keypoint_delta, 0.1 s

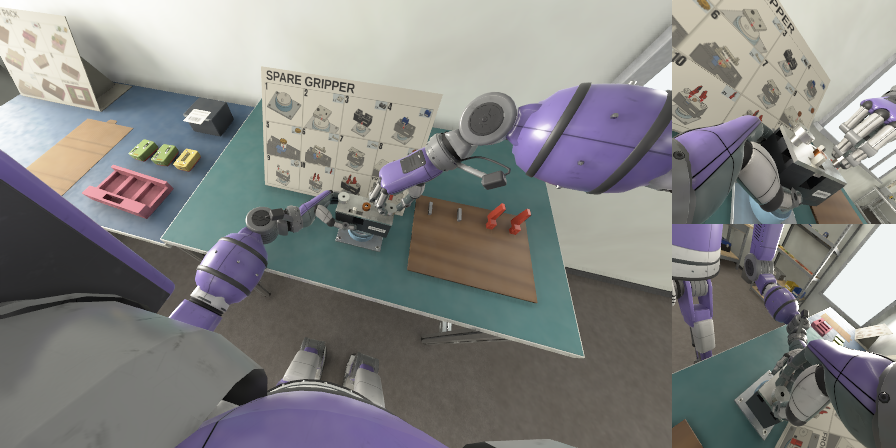R 121 411 269, 1 100 0, -100 1 -5, 17, tips 15 31 124, 24 63 125, 6 62 125, -10 41 58. L 47 482 293, 94 19 -29, -29 0 -96, 50, tips 16 -14 124, 22 -78 126, 5 -79 125, -12 -79 121. Base. Head 15 61. Camera 1402, 0 87 48, 100 0 0

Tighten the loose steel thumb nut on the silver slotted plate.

R501500500482500491513500510t501506498i499497499m500497499r500500499 L500501500505501514496501485t499463490i499521496m500511498r500506499 B500500500
